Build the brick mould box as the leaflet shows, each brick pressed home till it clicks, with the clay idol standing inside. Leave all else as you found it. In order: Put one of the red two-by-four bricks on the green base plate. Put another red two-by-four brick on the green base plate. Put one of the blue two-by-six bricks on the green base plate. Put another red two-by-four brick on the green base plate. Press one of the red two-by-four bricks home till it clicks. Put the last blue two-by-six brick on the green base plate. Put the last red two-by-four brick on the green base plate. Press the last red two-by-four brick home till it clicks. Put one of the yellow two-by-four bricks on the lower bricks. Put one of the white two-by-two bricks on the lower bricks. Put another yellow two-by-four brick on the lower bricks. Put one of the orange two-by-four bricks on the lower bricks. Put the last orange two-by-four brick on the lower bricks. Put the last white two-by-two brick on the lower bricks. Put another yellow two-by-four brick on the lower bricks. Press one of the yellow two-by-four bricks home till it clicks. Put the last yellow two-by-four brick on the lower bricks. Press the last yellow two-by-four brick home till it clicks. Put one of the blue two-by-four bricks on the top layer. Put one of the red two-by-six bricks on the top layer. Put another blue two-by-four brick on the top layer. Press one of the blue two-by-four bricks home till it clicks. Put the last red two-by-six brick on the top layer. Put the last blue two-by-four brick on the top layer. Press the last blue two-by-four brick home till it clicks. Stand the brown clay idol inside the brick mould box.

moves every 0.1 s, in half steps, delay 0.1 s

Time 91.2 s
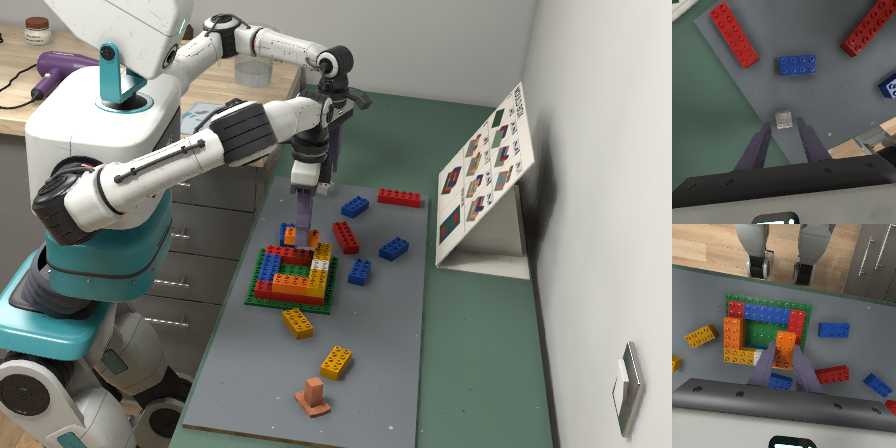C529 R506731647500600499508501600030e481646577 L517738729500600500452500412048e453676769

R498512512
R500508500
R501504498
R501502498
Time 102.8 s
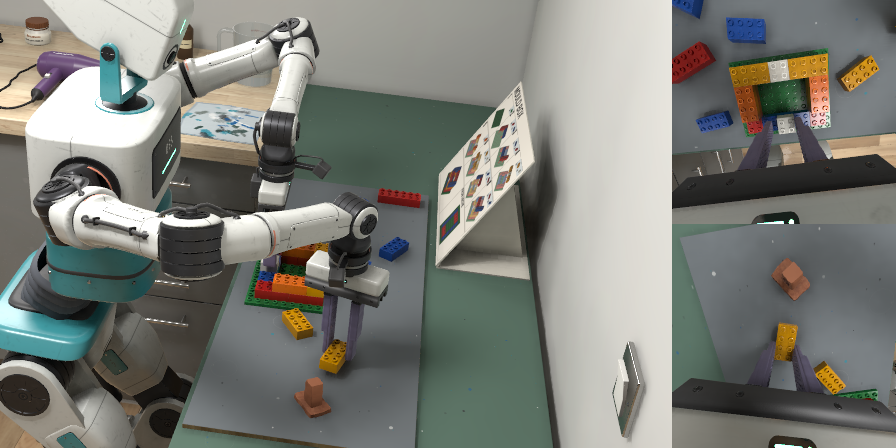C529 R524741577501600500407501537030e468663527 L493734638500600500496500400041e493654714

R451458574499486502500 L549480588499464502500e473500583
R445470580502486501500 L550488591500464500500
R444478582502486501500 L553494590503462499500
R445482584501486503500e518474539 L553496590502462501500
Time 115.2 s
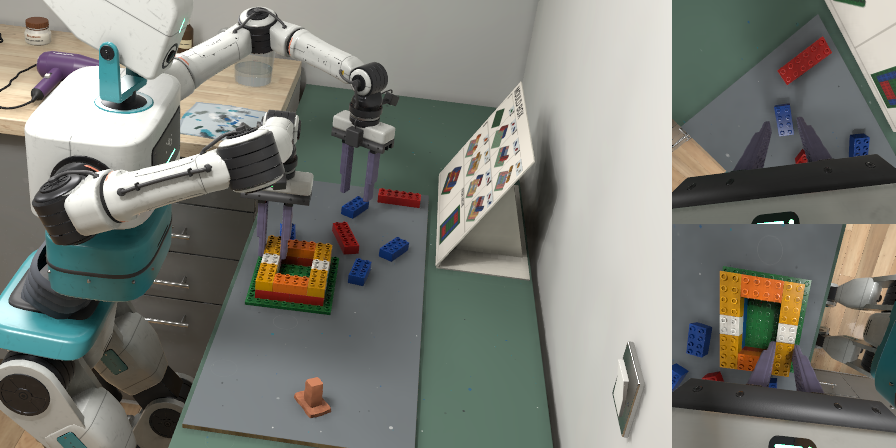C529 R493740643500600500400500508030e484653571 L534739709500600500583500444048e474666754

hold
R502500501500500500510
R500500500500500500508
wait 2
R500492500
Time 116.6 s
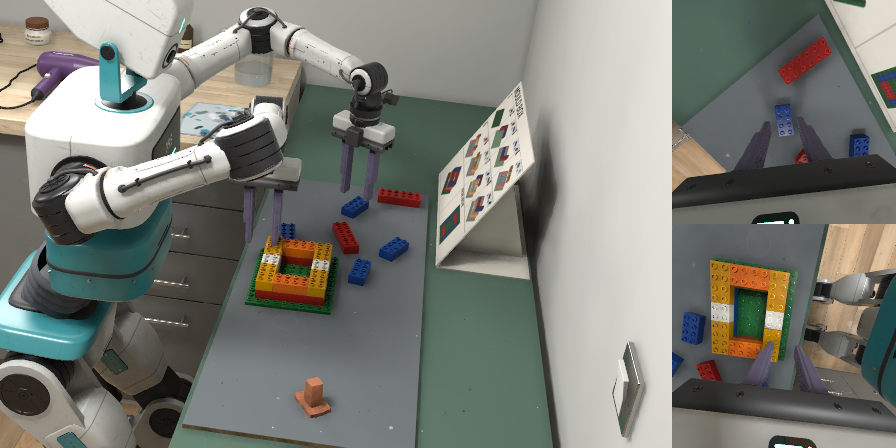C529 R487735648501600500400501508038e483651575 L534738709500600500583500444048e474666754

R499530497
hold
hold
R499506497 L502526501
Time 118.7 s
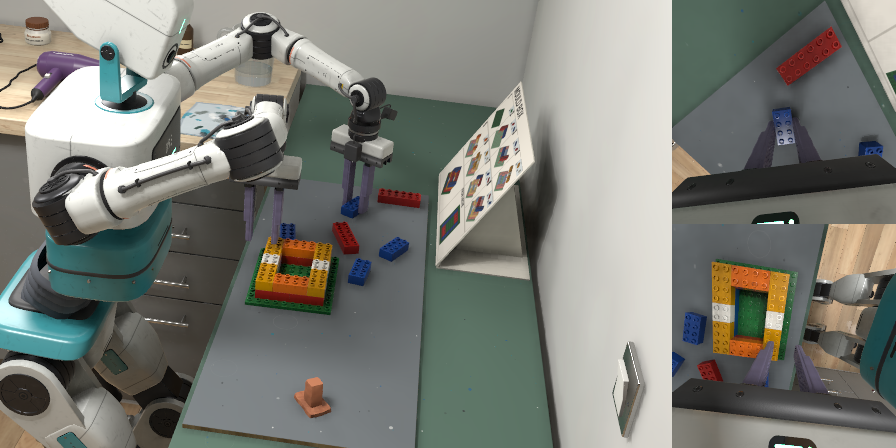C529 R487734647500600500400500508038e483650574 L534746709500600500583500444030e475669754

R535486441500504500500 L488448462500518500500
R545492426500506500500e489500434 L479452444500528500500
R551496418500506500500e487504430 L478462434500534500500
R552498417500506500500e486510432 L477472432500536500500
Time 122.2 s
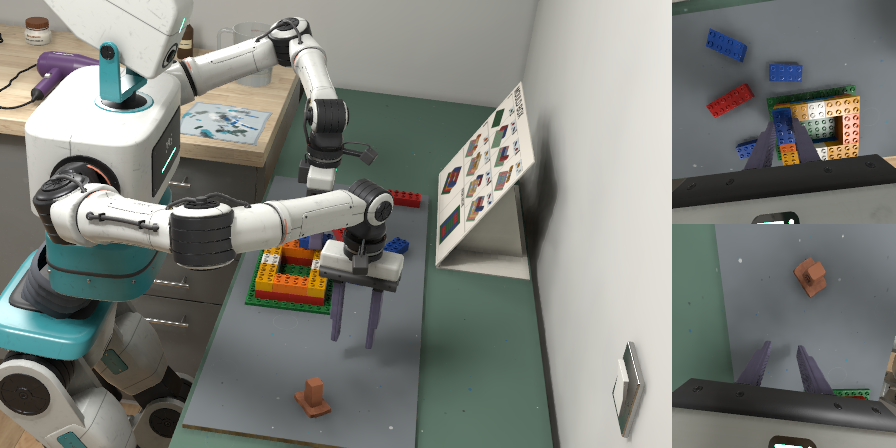C529 R531738577500600500403500525048e472663531 L513735650499600500492500400030e493659722

L499504502
L497504501
L497506501
L499508502
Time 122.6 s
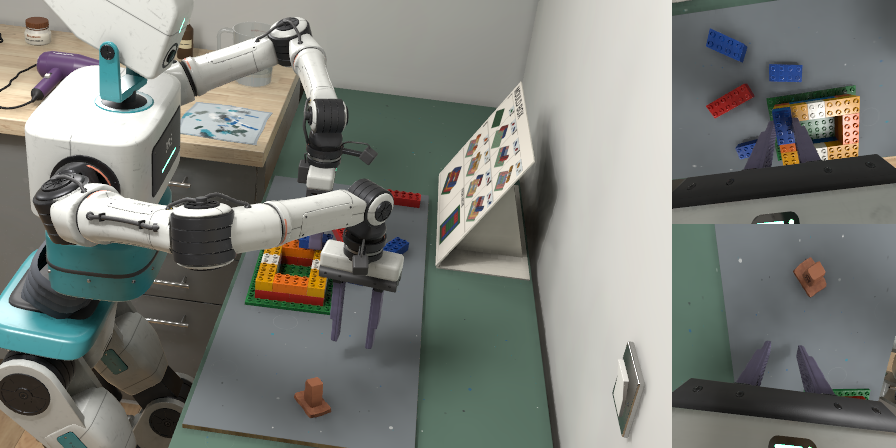C529 R531738577500600500403500525048e472663531 L513735650500600500492500400030e493659722

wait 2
L499514502
L499520502
L499526502
L499530502
hold
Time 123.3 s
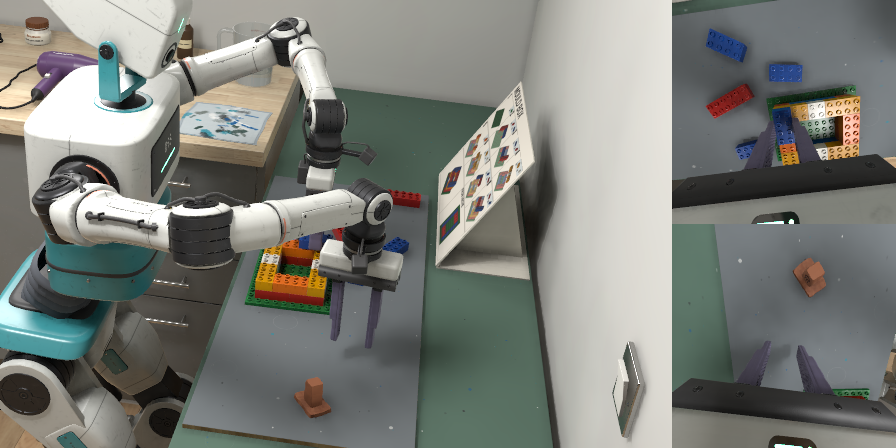C529 R530738577500600500403500525048e472663531 L513736650500600500492500400030e493660722

hold
L499512502
L499502502501500503511
L499500502
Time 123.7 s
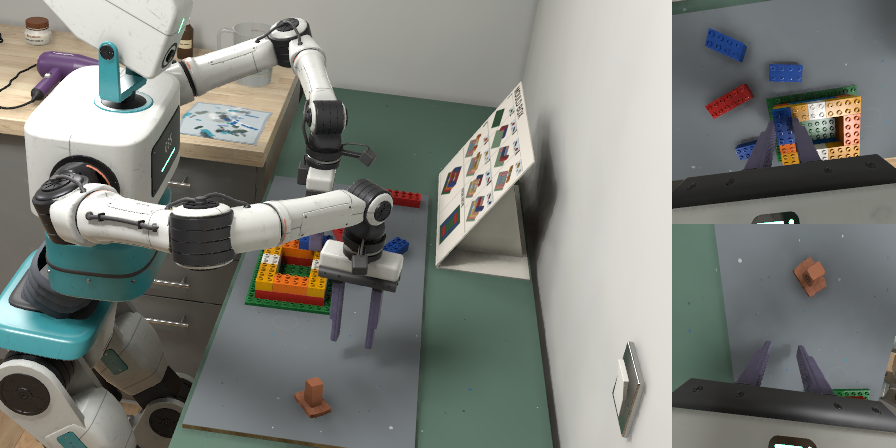C529 R531739577500600500403500525048e472664531 L513736650500600500492500400030e493660722

hold
hold
L500500500500500500500
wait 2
L504476505500500500507
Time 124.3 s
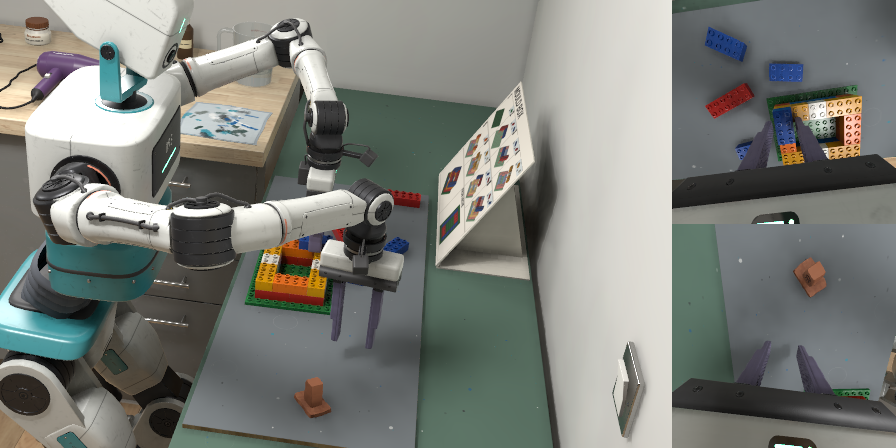C529 R531738577500600500403500525048e472663531 L513736650499600500492500400041e493660722

L510454516
L528458546
L546472573500502500500e477496549
L556484587
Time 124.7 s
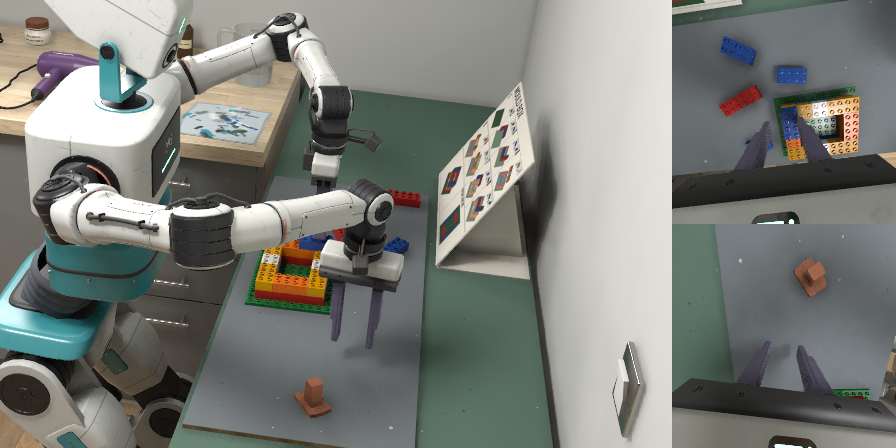C529 R531738577500600500403500525048e472663531 L516729655500600500492500400048e491658726

L558492593
L558500593
L556504592
L558506593501502498500
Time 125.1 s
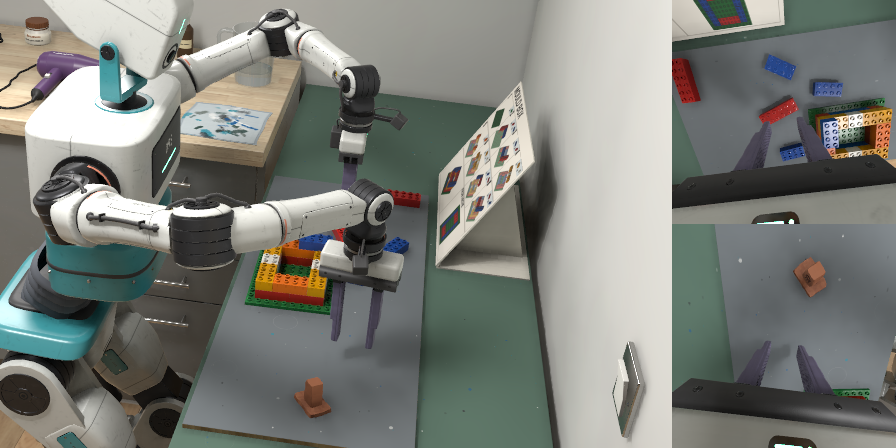C529 R531738577500600500403500525048e472664531 L529726675499600499491499400048e486660737

L558506593
L558508593503502499500
L556512592e494510512
L557516590e496508507
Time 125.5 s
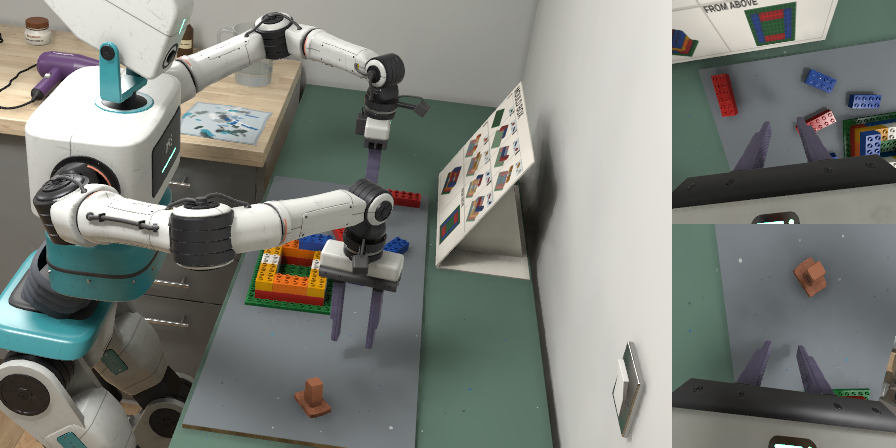C529 R531738577500600500403500525048e472664531 L542728695499600499490499401048e484665743

L558520588501502498500
L554526587
L548530577
L535532554
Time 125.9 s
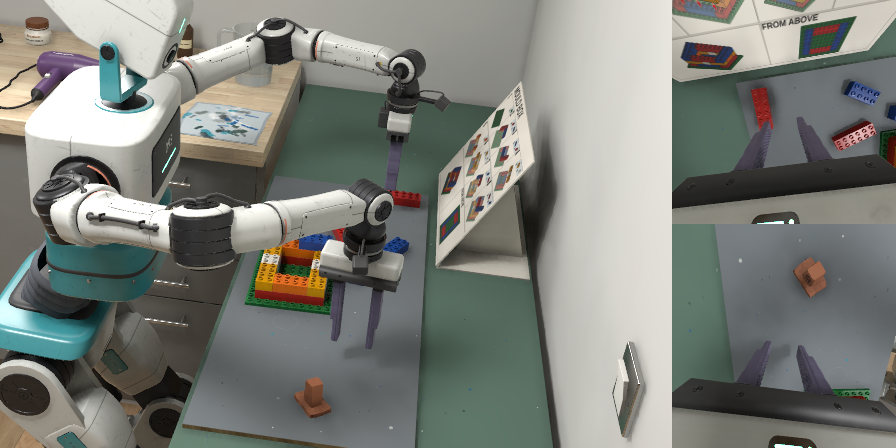C529 R531738577500600500403500525048e472664531 L554732715499600499489499401048e485668743

L522530532
L511520513
hold
hold
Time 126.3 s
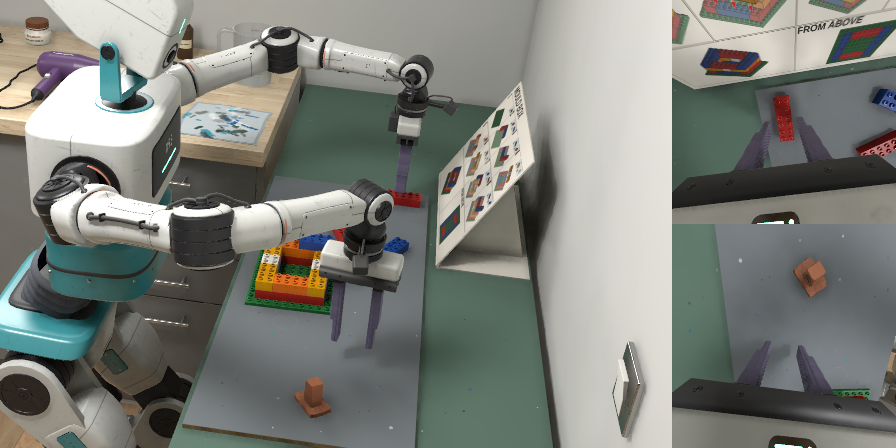C529 R531738577500600500403500525048e472664531 L559738724499600500488500401048e487671742

hold
L500524500
L500546500500500500495
L500542500
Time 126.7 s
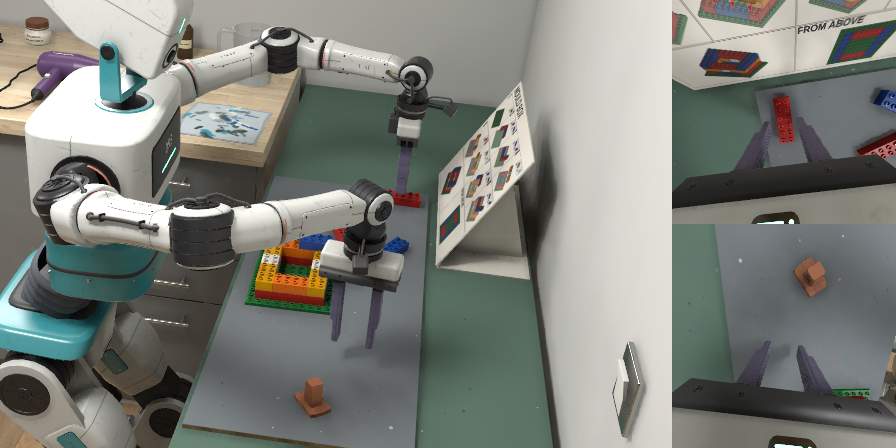C529 R531738577500600500403500525048e472664531 L559740724500600500489500401048e487672742

L500524500
L501510498
hold
hold
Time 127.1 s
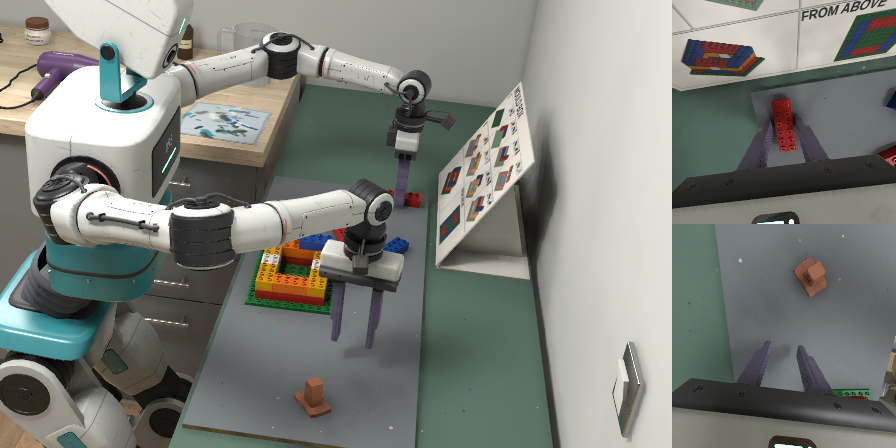C529 R531738577500600500403500525048e472664531 L559747724500600500489500401043e487675742

L500500500500500500460
L500500500500500500460
L500500500500500500490
L500500500500500500490
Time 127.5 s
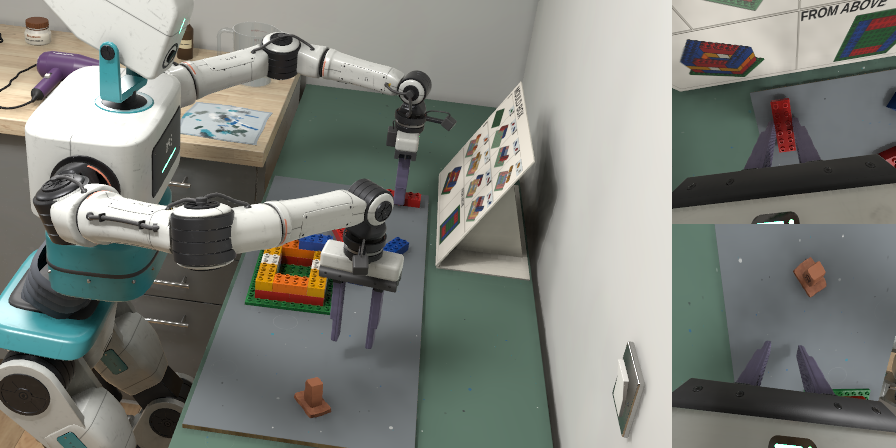C529 R531738577500600500403500525048e472664531 L559747724500600500489500401030e487675742

L500500500500500500490
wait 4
L497476494500504500500
L490454484500508500500
L480444460500518500500
L470448440500530500500
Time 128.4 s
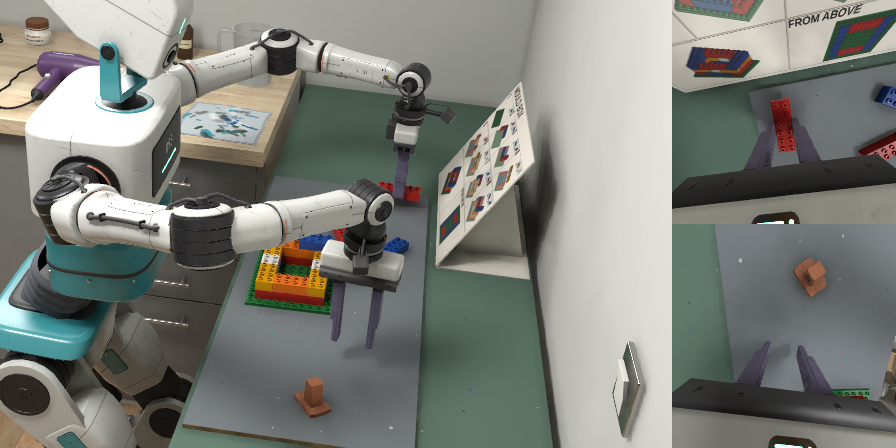C529 R531738577500600500403500525048e472664531 L558740721500600500484500401030e486673743

L467456429500536500500
L464466425499536502500e499478493
L463476423499536502500e501478489
L463480423499536502500
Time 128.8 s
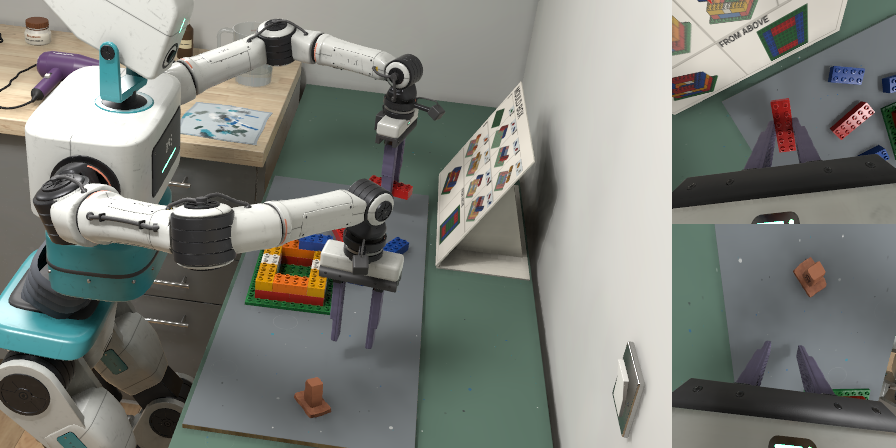C529 R531738577500600500403500525048e472664531 L550731705500600500458501409030e485668743

L464482425499536502500
L464484425499536502500
L464488425500536500500
L464488425498536499500
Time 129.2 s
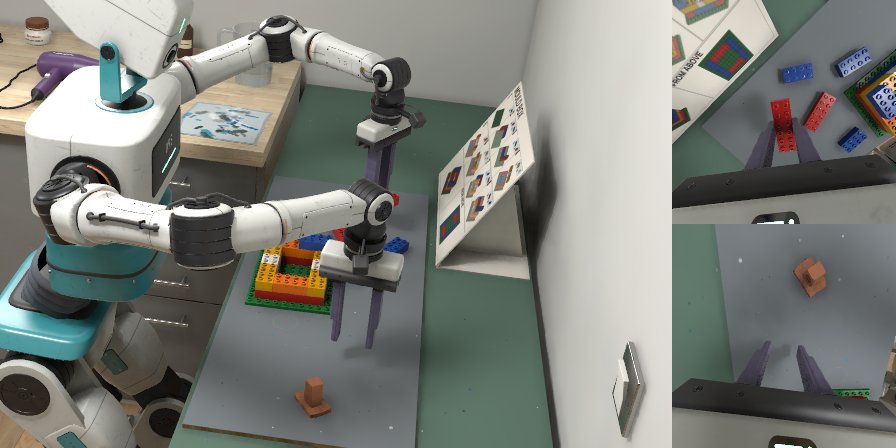C529 R531738577500600500403500525048e472664531 L542728688500600501434501424030e487664739

L464490425497536501500
L464492425499536502500
L464494425500536500500
L465494424500536500500e516490461
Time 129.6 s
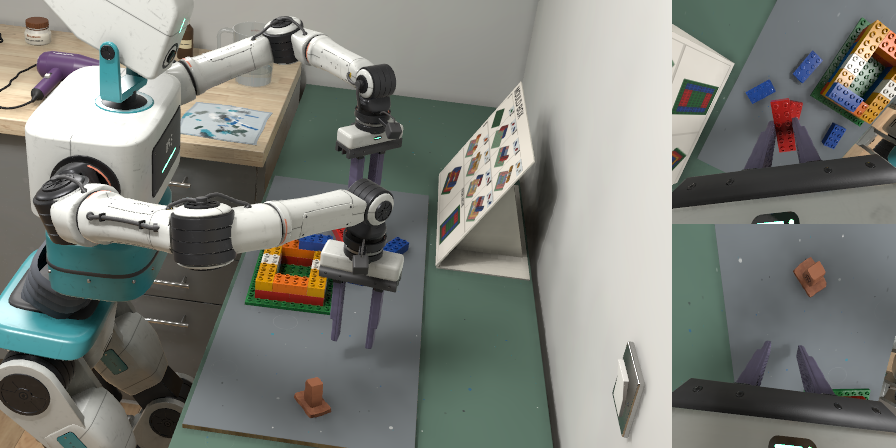C529 R531738577500600500403500525048e472664531 L534726672500600500416500446030e490663733

L464496425499536502500e516488456
L464496425499536502500
L464498425500536500500
L464500425500536500500
